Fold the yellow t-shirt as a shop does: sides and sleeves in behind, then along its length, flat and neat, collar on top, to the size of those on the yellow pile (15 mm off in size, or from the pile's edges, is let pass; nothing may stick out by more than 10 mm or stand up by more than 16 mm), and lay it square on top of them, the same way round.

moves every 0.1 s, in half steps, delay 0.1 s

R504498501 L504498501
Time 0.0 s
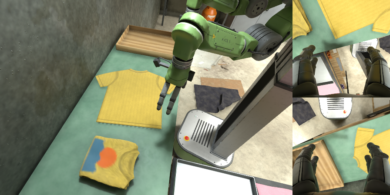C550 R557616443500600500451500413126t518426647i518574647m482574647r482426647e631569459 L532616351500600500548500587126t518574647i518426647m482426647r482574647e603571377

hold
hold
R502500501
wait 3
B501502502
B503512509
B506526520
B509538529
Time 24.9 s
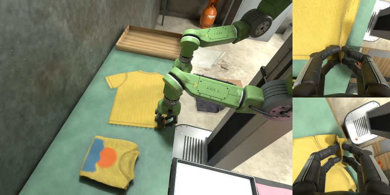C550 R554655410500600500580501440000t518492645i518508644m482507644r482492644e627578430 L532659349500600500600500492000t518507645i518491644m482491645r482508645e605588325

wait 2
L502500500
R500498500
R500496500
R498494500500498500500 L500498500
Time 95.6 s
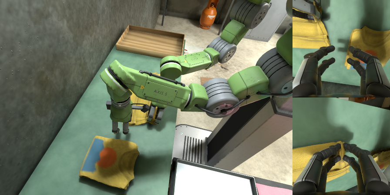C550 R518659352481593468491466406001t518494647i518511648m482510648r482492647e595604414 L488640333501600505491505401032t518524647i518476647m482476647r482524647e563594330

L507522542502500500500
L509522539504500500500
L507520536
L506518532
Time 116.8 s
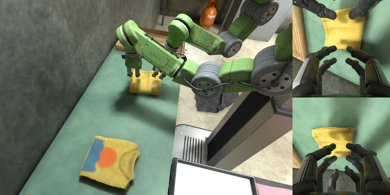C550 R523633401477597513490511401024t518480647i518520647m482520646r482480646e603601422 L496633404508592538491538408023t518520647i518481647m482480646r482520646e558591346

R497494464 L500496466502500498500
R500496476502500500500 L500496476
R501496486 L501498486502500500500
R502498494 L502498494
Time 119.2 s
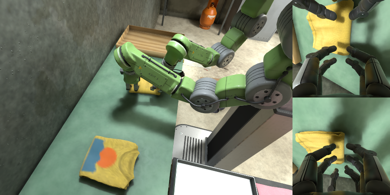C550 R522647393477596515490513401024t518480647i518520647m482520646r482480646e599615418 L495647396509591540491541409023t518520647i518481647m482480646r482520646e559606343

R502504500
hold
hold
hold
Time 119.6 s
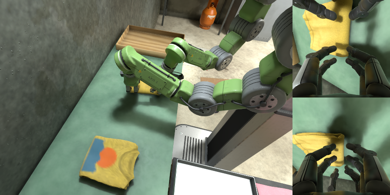C550 R522649393477596515490513401024t518480647i518520647m482520646r482480646e599618418 L495649396509591540491541409023t518520647i518481647m482480646r482520646e559609343

R502508494 L502510496
R501516490 L501522490
R501520488 L501528490
R499520492 L502528494
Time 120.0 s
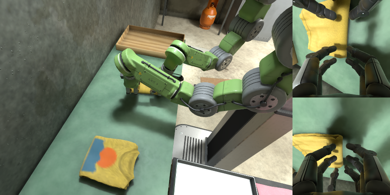C550 R522651392477596515490513401024t518480647i518520647m482520646r482480646e599619418 L495652394509591540491541409023t518520647i518481647m482480646r482520646e560610342

R502522496 L502526498
R502520500 L502524500
R502518500 L502520500
R502516500 L502516500
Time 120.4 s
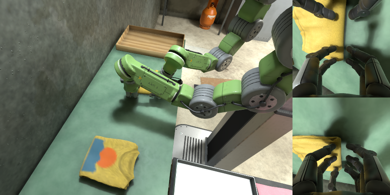C550 R521656391477596515490513401024t518480647i518520647m482520646r482480646e599620418 L495658394509591540491541409023t518520647i518481647m482480646r482520646e560612342

R502514502 L502512500
R502508504 L502506502
R502504504 L502502506
R502504506 L503500508
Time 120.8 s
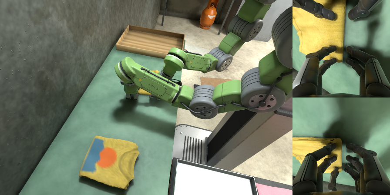C550 R521658391477596515490513401024t518480647i518520647m482520646r482480646e600620418 L495660394509591540491541409023t518520647i518481647m482480646r482520646e561612341

R503502510 L503500510
R503500512 L503500510
R503500510 L503500510
R503500510 L503500510
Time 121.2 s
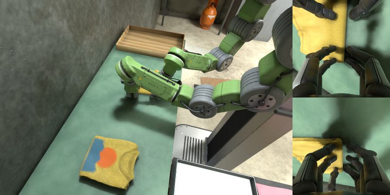C550 R522659393477596515490513401024t518480647i518520647m482520646r482480646e601620419 L495660396509591540491541409023t518520647i518481647m482480646r482520646e560612342

R503500510 L503500508
R503500508 L503500508
R502500506 L502500506r500500501
R502500506 L502500506
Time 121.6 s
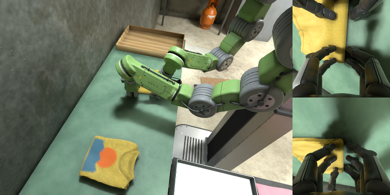C550 R522659394477596515490513401024t518480647i518520647m482520646r482480646e601621420 L495660398509591540491541409023t518520647i518481647m482480646r482520646e560612343

R502500504
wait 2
Lr500502500
R502500500t500505500i500495500m500495500r500504500 Lt500495500i500505500m500504500r500495500
R502502502 L502498502
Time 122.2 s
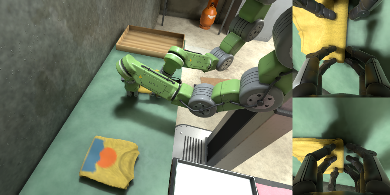C550 R522659395477596515490513401024t518480647i518520647m482520646r482480646e602621420 L495660398509591540491541409023t518520647i518481647m482480646r482519646e560612343

R502504504t500505500i500495500m500495500r500504500 L502498502t500495500i500505500m500504500
R502504504t500505500i500495500m500495500r500504500 L502498504t500495500i500505500m500504500r500495500
R502502504t500505500i500495500m500495500r500504500 L502500504t500495500i500505500m500504500r500495500
R502502504t500505500i500494500m500495500r500504500 L502500504t500495500i500506500m500505500r500495500
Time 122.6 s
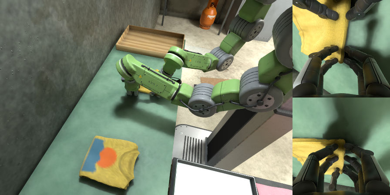C550 R522660396477596515490513401011t518486647i518514647m482513647r482485646e602621420 L495660399509591540491541409011t518513647i518486647m482485646r482513647e560612343

R502502504t500506500i500494500m500495500r500505500 L502500504t500495500i500506500m500505500r500494500
R502502504t500506499i500493499m500495500r500505500 Lt500494500i500507500m500505500r500494500
Rt500502499i500492499m500495500r500505500 L502502502t500493499i500507499m500506500r500493499
Ri500496498m500494500r500505500 Lt500492499m500506500r500492499
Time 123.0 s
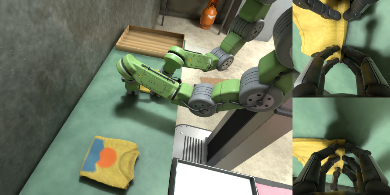C550 R522660396477596515490513401006t518490648i518511648m482508647r482490647e602621421 L495660399509591540491541409004t518509648i518489648m482488647r482510648e560612343

Rm500494500r500505500 Lt500497498i500504498m500507499r500491498
Rm500494499r500506500 L500500502t500495498i500507497m500505498r500494498
Rr500507500 Lt500489496i500515494m500513495r500487494
Rt500503499i500494498m500494498r500505498 Lt500484493i500522491m500519491r500480490
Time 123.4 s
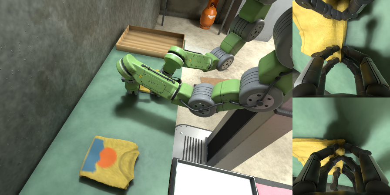C550 R522660396477596515490513401006t518489647i518511648m482505648r482493648e602621421 L495660399509591540491541409004t518509648i518489648m482489648r482508649e560612343

Rt500508497i500487495m500487494r500512494 Lt500482491i500525488m500523489r500477487
Rt500513494i500480491m500480489r500518489 Lm500522489
Rt500514494i500479490m500478488r500521489
Rr500520489
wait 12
R502500502t500510495i500485492m500482490r500516491
R502496502t500501498i500497497m500497496r500503496 L502500500504500500500
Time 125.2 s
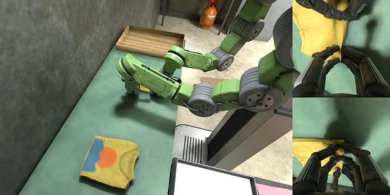C550 R522660396477596515490512401001t518491646i518508647m482504648r482494647e602621421 L495660399509591540491541409002t518508648i518489648m482490647r482508648e560612343

R500492502t501491500i500509500m500512499r500489499 L502500500508500497500
R500488500t501488501i500513501m500517500r500486500 L502498500510500497500
R502486498t500489501i500514501r500487501 L502498500514502497500
R502486498t500495500i500507500m500508500 L502498500516502497500
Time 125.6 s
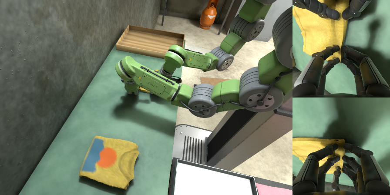C550 R522658397477596515490513401015t519483646i518515646m482513646r482486646e602621421 L495660399510589544492545411002t518507648i518489648m482490647r482508648e560612343

R502490498t500499500 L502496498518502497500
R502496498502500500500 L502496498520502497500
R502498498504500498500 L502496498520500497500r500478488
R500498498506500496500 L502498500518500497500
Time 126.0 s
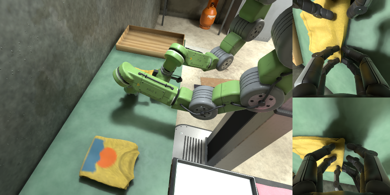C550 R522657396477596515490513401027t519479647i518521646m482521646r482479647e602620420 L495659399513583554492556417002t518507648i518489648m482490647r482507648e560613340

R500498498508500495500 L500498500516502497500
R500500498510500495500 L500496500512502497500
R502500496510502495500 L500496498510500499500
R504500496512502493500 L502498500506500500500
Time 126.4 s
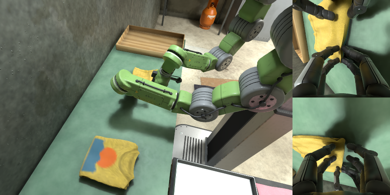C550 R522657396480596520490518402027t519479647i518521646m482521646r482479647e599619418 L495659399515576563493565424002t518507648i518489649m482490647r482507648e560613339

R502498496512502493500
R502498496512500493500
R502500496510500493500 L502498500
R502500496510500495500
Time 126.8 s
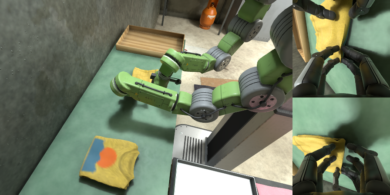C550 R522657395485595528490527404027t519479647i518521646m482521646r482479647e595618416 L495659399516574565493567426002t518507648i518489649m482490647r482507648e560614338

R500498498508502495500
R502498498506502496500
R502498498504500498500
R502500498504500500500
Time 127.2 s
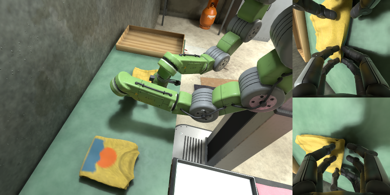C550 R522656395489594533490532406027t519479647i518521646m482521646r482479647e593616413 L495659399516574565493567426002t518507648i518489649m482490647r482507648e560614338

R502500500502500500500
hold
hold
hold
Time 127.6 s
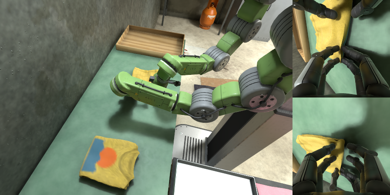C550 R522657394489593535491534406027t519479647i518521646m482521646r482479647e592616413 L495659399516574565493567426002t518507648i518489649m482490647r482507648e560614338

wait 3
R502504502
R502508504
R502510504
R502508502
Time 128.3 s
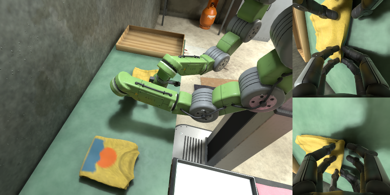C550 R522658395489593535491534406027t519479647i518521646m482521646r482479647e593616413 L495659399516574565493567426002t518507648i518489649m482490647r482507648e560614338

R502508502
R502506502
R502504502
R502502502
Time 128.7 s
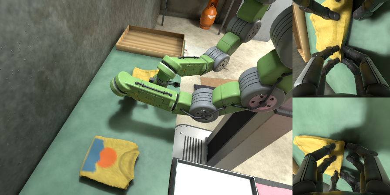C550 R522659395489593535491534406027t519479647i518521646m482521646r482479647e593617413 L495659399516574565493567426002t518507648i518489649m482490647r482507648e560614338

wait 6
Rt500502500i500498500m500498500r500503500
Rt500505500i500495500m500495500r500506500
R502500502t500505500
Rt500505500i500495500m500495500r500506500
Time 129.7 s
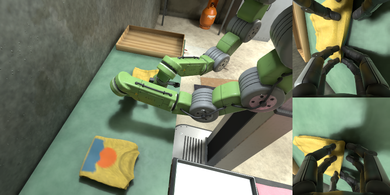C550 R522660395489593535491534406023t519481647i518520646m482519646r482481647e593617413 L495659399516574565493567426002t518507648i518489649m482490647r482507648e560614338

Rt500505500i500495500m500495500r500506500
Rt500505500i500495500m500495500r500506500
Rt500505500i500495500m500495500r500506499
Rt500505500i500495500m500495500r500507499
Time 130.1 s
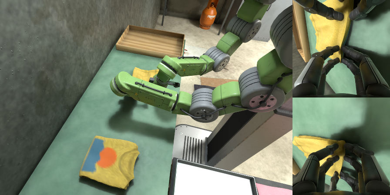C550 R522660395489593535491534406011t519487647i518514647m482513647r482488647e593617414 L495659399516574565493567426002t518507648i518489649m482490647r482507648e560614338

Rt500506500i500495500m500495500
Rt500506500i500494500m500494500r500506500
Rt500506499i500493499m500494499r500506499
Rt500507499i500492499m500493499r500508499
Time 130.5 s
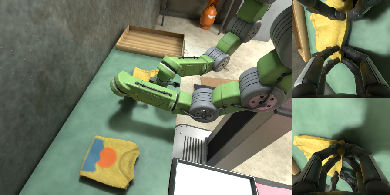C550 R522660395489593535491534406003t519492648i518511648m482509648r482491648e593617414 L495659399516574565493567426002t518507648i518489649m482490647r482507648e560614338

Rt500503499i500496499m500492499r500504499
Rt500505498i500493497m500494498r500507497
Rt500510495i500484493m500486493r500515493
Rt500515493i500478490m500480490r500522489
Rt500517492i500475488m500477488r500525487
R502500504
R502502506
R502502506
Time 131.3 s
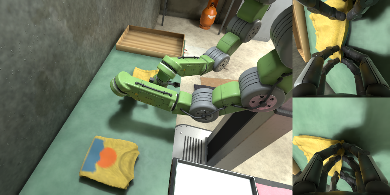C550 R522660395489593535491534406000t519494648i518510648m482508648r482492648e593617414 L495659399516574565493567426002t518507648i518489649m482490647r482507648e560614338

R502502506
R502504506
hold
hold
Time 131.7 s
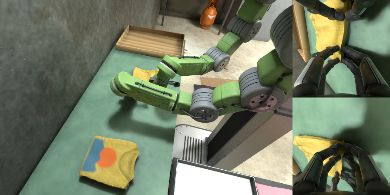C550 R522660396489593535491534406000t518494648i518510648m482508648r482492648e594617414 L495659399516574565493567426002t518507648i518489649m482490647r482507648e560614338

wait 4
R502502504
hold
hold
hold
R502498502500502500500 L502496502500502500500
R502496502500504500500 L502492502500504500500
R502490504498504500500 L500486502
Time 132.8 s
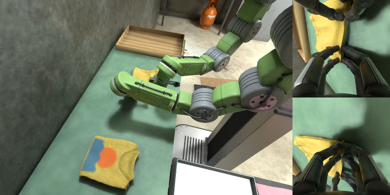C550 R522660396490593535490534406000t518494648i518510648m482508648r482492648e593617414 L495658399516574565492567426002t518507648i518489649m482490647r482507648e560614338

R500482504498502502500 L500482500498502500500
R502474502498500502500 L502478500496500502500
R502468502498498502500 L504472502
R502464502496498502500 L504468502498498500500
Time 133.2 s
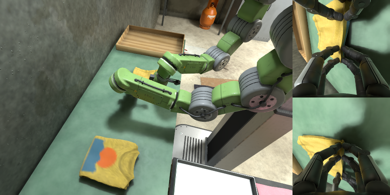C550 R522656397489594534489533406000t518495648i518510648m482508648r482492648e593616414 L495655399516575564491565425002t518507648i518489649m482490647r482507648e559613339

R502462504496498502500 L502466502496498500500
R502462504496498502500 L502466502496498500500
R502462502e502474502 L502466502496498502500e496496502
R502464502498500502500 L502468500
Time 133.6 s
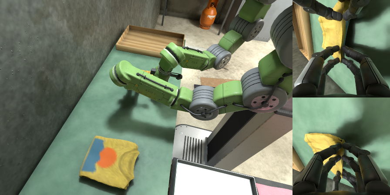C550 R522649397487594531490530405000t518495648i518510648m482508648r482492648e594614415 L495648400515577562492564423002t518507648i518489649m482490647r482507648e559611339

R502468502498498502500 L502470500498498500500
R502472502 L502476500498498500500
R502476500498498500500 L502478502498500500500
R502484502498500500500 L502484502498500500500
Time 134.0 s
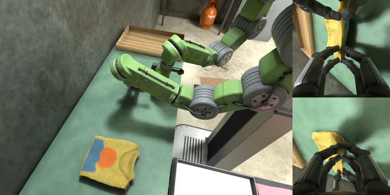C550 R522642397486594529491528405000t518495648i518510648m482508648r482492648e594610415 L495643399513578561492562422002t518507648i518489649m482490647r482507648e559611340

R502490502 L502488500
hold
hold
hold
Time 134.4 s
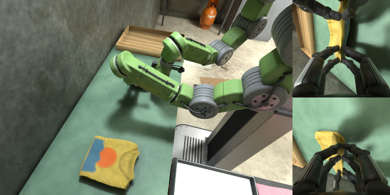C550 R522641398486595529491528404000t518495648i518510648m482508648r482492648e594609415 L495641399513579560492562422002t518507648i518489649m482490647r482507648e559610340

R502498500
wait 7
R502496500 L502496500
R502484500e500488500 L502484500e498486500
R502468500e500472500 L502468500e498470500
R502452500e500456500 L502452502e496456502
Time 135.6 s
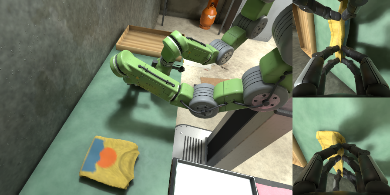C550 R522639398486595529491528404000t518495648i518510648m482508648r482492648e594608415 L495639399513579560493562422002t518507648i518489649m482490647r482507648e559609340

R504444500e500450500 L502444502e496452502
R504446500e500450500 L502444500e496450502
R502450502e500452500 L502448500e498450500
R502458502e500456502 L502458500e500452500
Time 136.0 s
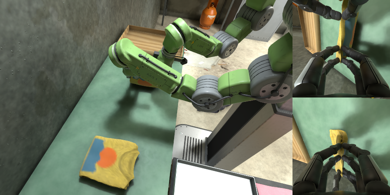C550 R523628397486595529491528404000t518495648i518510648m482508648r482492648e594598415 L495628399513579560492562422002t518507648i518489649m482490647r482507648e558600340

R502470500e502468502 L502470500e500462500
R502488500e502486502 L502488500e500480500
hold
hold
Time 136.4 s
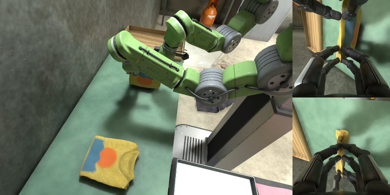C550 R523623397486595529491528404000t518495648i518510648m482508648r482492648e594591415 L495624399513579560492562422002t518507648i518489649m482490647r482507648e559592340

hold
hold
hold
hold
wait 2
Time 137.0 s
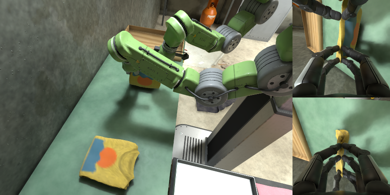C550 R522623397486595529491528404000t518495648i518510648m482508648r482492648e594591415 L495623400513579560492562422002t518507648i518489649m482490647r482507648e559592340

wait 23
R502498500500500502500
R502496500498498502500 L502496500498500502500
R502494502498498502500 L502492500
R504492502498500502500e504494504 L504490502
R504490502496500504500e506490506 L504490502498498500500e500496500
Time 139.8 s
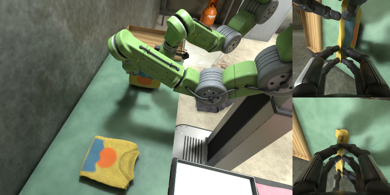C550 R522622398484595528491527404000t518495648i518510648m482508648r482492648e595592415 L495623399513579560492561421002t518507648i518489649m482490647r482507648e559592340

R504486500e508494505 L502488500496498500500e494500502
R504484502494498504500e506498506 L502484500496500500500e492500505
R502482502494498506500 L502480502496500502500e494492504
R502480502492498507500 L502478502494500502500
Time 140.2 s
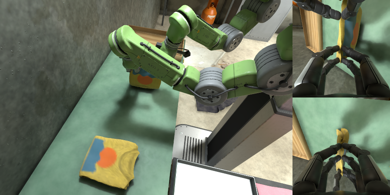C550 R523620398481595525491523403000t518495648i518510648m482508648r482492648e596590416 L495620399512580558492559420002t518507648i518489649m482490647r482507648e558592340

R504478500492498507500 L502478500
R504476500492498507500 L502476500494498500500
R504476500494498506500 L502474500494498500500
R504474500494498506500 L504472500494500502500
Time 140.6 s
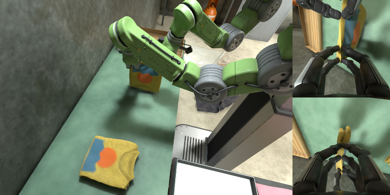C550 R523615398476595519491518402000t518495648i518510648m482508648r482492648e598590418 L495616399511583555493556417002t518507648i518489649m482490647r482507648e558589341

R504474500494498506500 L504472498494500502500
R502472500494498506500 L504472498494498500500
R502474500 L502472498494498500500
R502472496498496504500 L500472494494496500500
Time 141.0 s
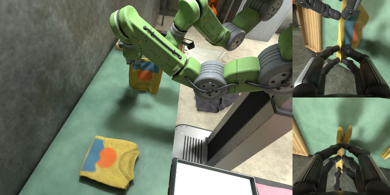C550 R523610397472595515492514401000t518495648i518510649m482508648r482492648e599590419 L496610399509585552493552415002t518507648i518489649m482490647r482507648e557587342

R499472492500494504500 L499470486494494500500
R497470486500490504500 L496470476494490500500
R495470480500488502500 L494470468494488500500
R492472476500484502500 L493470462494484500500
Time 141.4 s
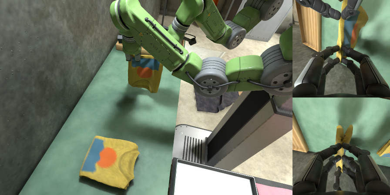C550 R522605395469594514497514401000t519495648i518510649m482508648r482492648e598588418 L494605395506587548497549413002t518507648i518489649m482490647r482507648e556584342

R490474475500480502500 L491472457496482498500
R490476473500478504500 L491476453496480498500
R488480471500480502500 L490482451496480500500
R488484469500480502500 L493486452496480500500
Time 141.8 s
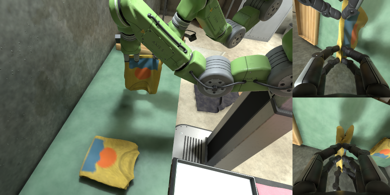C550 R519600390466594510510514402000t519495648i518510649m482508648r482492648e596585416 L492600386501589546509546412002t518507648i518489649m482490647r482507648e557580340

R488488469500480502500 L493490452496480500500
R488490469500480502500 L492490450498480500500
R488492469502480500500 L492490448498480500500
R488494467504478502500 L494492446498478498500
